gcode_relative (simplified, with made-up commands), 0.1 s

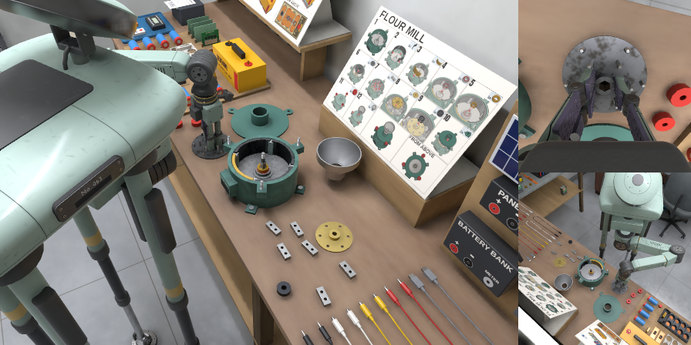R 497 29 825, 0 0 -100, 33 94 0, 25. Base. Camera -224 -598 1651, 59 38 -71, 53 -85 0

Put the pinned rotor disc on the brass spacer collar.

G91 G1 X-0.1 Y-0.1 Z9.2 A0.0 B0.0 C0.0 S0.3
